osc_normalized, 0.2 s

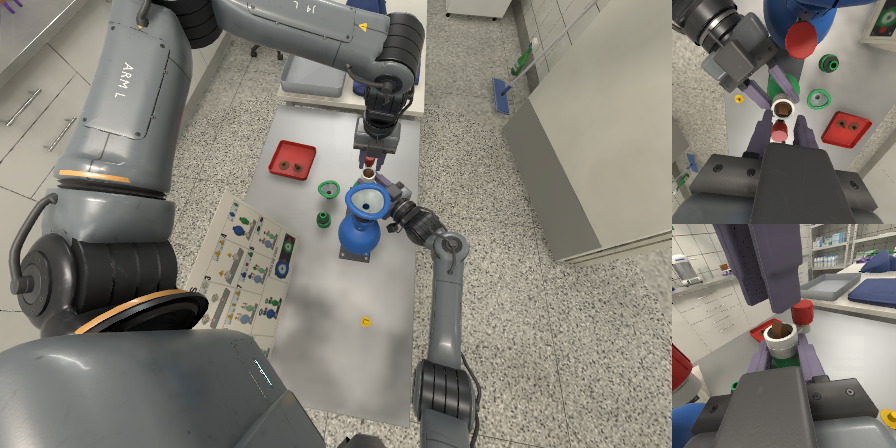R 516 273 923, 6 99 -14, 100 -6 0, 38. L 515 276 997, 0 0 -100, -64 77 0, 32. Base. Head 49 67. Camera 198 44 1507, 25 29 -92, 76 -65 0

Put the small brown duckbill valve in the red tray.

[0.000, 0.000, 0.000, 0.000, 0.000, 0.000, 1.00, 0.008, 0.001, -0.073, 0.000, 0.000, 0.000, 0.31, 0.000, 0.000, 0.000, 0.000, 0.000]
